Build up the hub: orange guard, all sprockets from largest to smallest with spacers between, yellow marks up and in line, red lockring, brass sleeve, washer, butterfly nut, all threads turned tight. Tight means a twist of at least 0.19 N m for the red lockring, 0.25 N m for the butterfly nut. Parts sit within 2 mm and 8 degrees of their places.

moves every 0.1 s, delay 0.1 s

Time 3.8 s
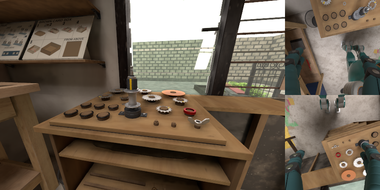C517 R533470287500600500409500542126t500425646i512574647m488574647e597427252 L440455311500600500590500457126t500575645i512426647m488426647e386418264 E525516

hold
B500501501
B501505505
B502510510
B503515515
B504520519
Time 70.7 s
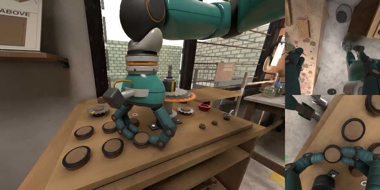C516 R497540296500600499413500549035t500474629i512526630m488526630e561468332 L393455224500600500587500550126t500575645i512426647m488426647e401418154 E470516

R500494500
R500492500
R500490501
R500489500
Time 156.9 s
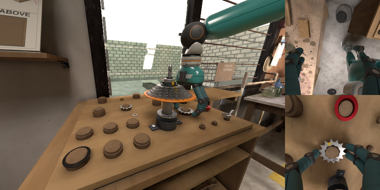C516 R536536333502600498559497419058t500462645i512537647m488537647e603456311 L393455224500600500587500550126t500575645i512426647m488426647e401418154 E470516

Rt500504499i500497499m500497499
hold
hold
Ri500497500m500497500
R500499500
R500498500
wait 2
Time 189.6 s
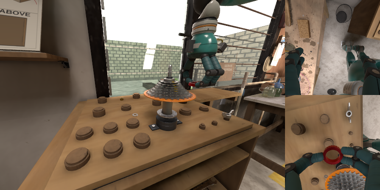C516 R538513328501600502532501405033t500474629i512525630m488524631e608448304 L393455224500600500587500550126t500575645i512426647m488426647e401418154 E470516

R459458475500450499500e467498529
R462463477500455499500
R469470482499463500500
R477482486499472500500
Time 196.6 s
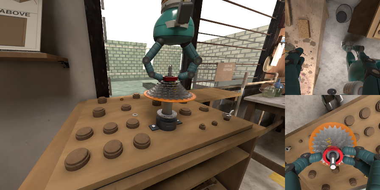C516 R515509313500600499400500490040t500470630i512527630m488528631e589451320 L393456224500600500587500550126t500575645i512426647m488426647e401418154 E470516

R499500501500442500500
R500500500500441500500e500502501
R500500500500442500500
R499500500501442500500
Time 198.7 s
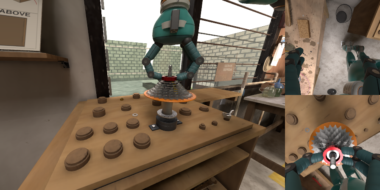C516 R514509313500600500596500472034t500474629i512524630m488524630e588455322 L393455224500600500587500550126t500575645i512426647m488426647e401418154 E470516

R500500500500558500500
R500500500500558500500
R500500500500558500500
R500500500500559500500e501496499
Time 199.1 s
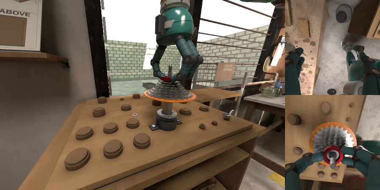C516 R514509313501600500544500410034t500474629i512524630m488524630e588453321 L393455224500600500587500550126t500575645i512426647m488426647e401418154 E470516

R501500500500558500500
R500500500500558500500
R500500500499558500500e501497499
R500500500499558500500
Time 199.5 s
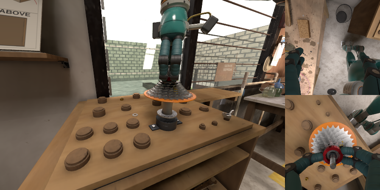C516 R514509314501600500460501408033t500474629i512524630m488524630e588452321 L393455224500600500587500550126t500575645i512426647m488426647e401418154 E470516

R501500500500559500500
R500500500500559500500e500495498
R500500500500558500500
R500500500500558500500
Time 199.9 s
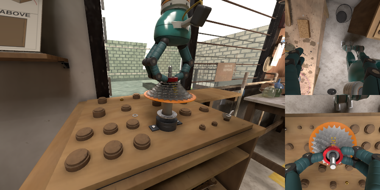C516 R515510313500600499404500471033t500474629i512524630m488524631e588451320 L393456224500600500587500550126t500575645i512426647m488426647e400418154 E470516

R500500499500559500500
R500500499500559500500
R500500500500558500500
R500500500500558500500e501494498
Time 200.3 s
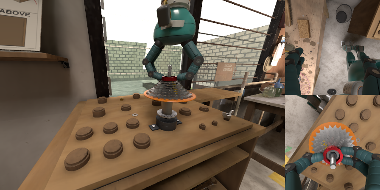C516 R515509313500600500415500553033t500474629i512524630m488524631e589450320 L393455224500600500587500550126t500575645i512426647m488426647e401418154 E470516

R500500500500558500500
R500499500500558501500
R500500500500559501500
R500500500500559500500
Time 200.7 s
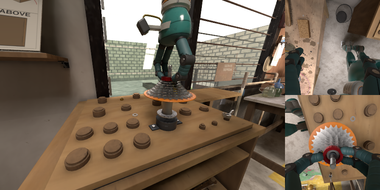C516 R515509313500600500475500597034t500474629i512524630m488524631e589448319 L393455224500600500587500550126t500575645i512426647m488426647e401418154 E470516

R499500500499558500500
R499500500500557500500e499497500
R500499500500555500500t500505498i500496498m500496498
R500499500500536500500t500502500i500499500m500498500
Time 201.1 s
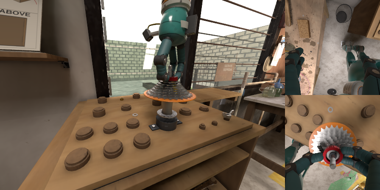C516 R514509313499600500566500575034t500474630i512524630m488524631e589448319 L393455224500600500587500550126t500575645i512426647m488426647e401418154 E470516

R500500500500511500500t500499500i500501500m500501500
R500500500500480500500t500498500i500502500m500502500
R500500500500455500500t500497500i500503500m500503500
R500500500500444500500e501501500
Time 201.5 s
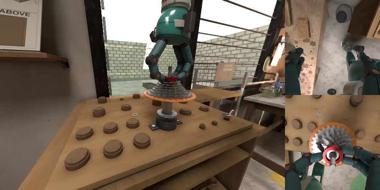C516 R514509313499600501579500562037t500472630i512526631m488526631e589448319 L393455224500600500587500550126t500575645i512426647m488426647e401418154 E470516

R501500499500442500500t500499500
R501499500500442500500
R501500500500442500500e499501500
R500500500500442500500
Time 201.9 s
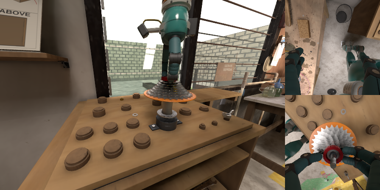C516 R515509313499600500506500600041t500470630i512528631m488528631e589449319 L393455224500600500587500550126t500575645i512426647m488426647e401418154 E470516

R500500500500442500500
R500500500500442500500
R500500501500442500500e499502501
R500500501501442500500
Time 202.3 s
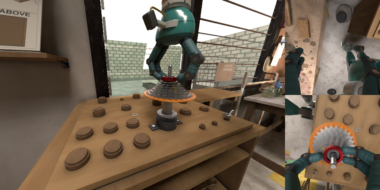C516 R515509313500600499428500570041t500470630i512528631m488528631e589450320 L393455224500600500587500550126t500575645i512426647m488426647e401418154 E470516

R500500500500441500500
R500500500500441500500e498502501
R499500500500443500500
R500500500500442500500
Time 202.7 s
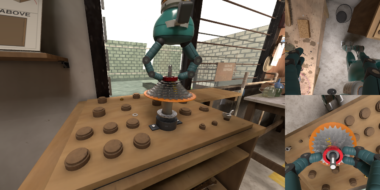C516 R515509313500600499400500491041t500470630i512528631m488528631e589451320 L393455224500600500587500550126t500575645i512426647m488426647e401418154 E470516

R500500500500442500500e500502501
R500500501500442500500
R499500500500442500500
R499500500500441500500e499502501
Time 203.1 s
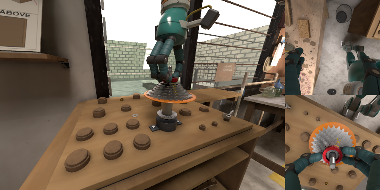C516 R515509313501600500442500419041t500470630i512528631m488528631e588452321 L393456224500600500587500550126t500575645i512426647m488426647e401418153 E470516

R500500500501442501500
R500500500500442501500
R500499500500442500500
R500500500501442500500e499500500
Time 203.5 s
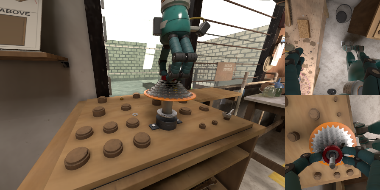C516 R514508314500600500524500403041t500470630i512528631m488528631e588452321 L393455224500600500587500550126t500575645i512426647m488426647e401418154 E470516

R499500500501442500500
R499500500500442500500
R500500499500446500500t500506500i500496500m500495500
R501500500500465500500i500495500
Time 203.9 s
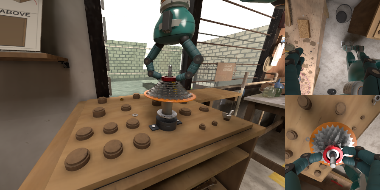C516 R514509313500600500590500456041t500470630i512528631m488528631e588454321 L393456224500600500587500550126t500575645i512426647m488426647e401418154 E470516

R501500500500485500500t500505500i500495500m500495500
Rt500499499i500499499m500499499
Rt500502498i500498499m500498499
Rt500505497i500496498m500496498
